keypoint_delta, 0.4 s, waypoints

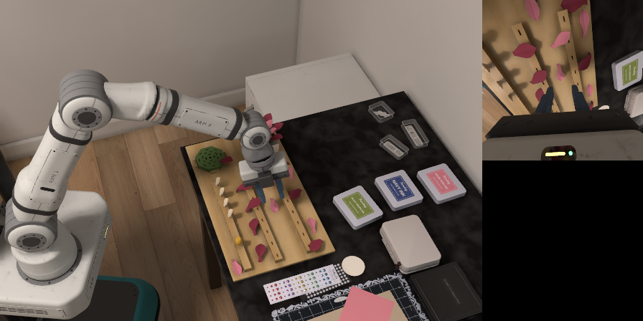R 57 1184 887, 22 97 -9, 97 -20 13, 36. Base. Camera 1258, -1 76 65, 100 2 0

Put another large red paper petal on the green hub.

R576497417474500543468512486 B500500500
